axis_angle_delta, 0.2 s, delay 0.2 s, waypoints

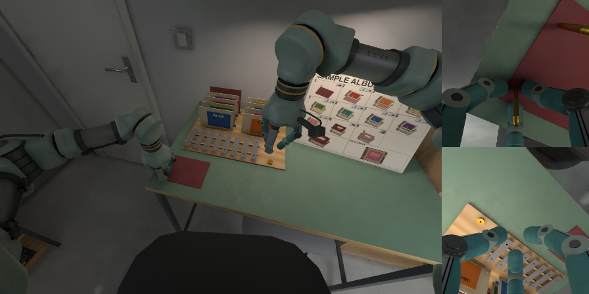R 436 -117 228, 0 0 -100, 0 100 0, 22, tips 0 -19 147, 16 9 147, -16 9 147. L 469 237 17, 0 0 -100, 75 -66 0, 19, tips 0 17 146, 16 -9 146, -15 -9 146. Base. Camera 106 5 560, 68 4 -73, 5 -100 0

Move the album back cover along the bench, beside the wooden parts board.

right position: 0.0 0.0 0.0; gripper: 2.1; thumb: 0.0 0.0 0.0; index: 0.0 0.0 0.0; middle: 0.0 0.0 0.0
left position: 0.0 0.0 -0.1; rotation: 0.06 0.18 -0.98 0.4; gripper: 0.4; thumb: 0.0 -0.8 0.0; index: -0.8 0.4 0.1; middle: 0.6 0.4 0.1
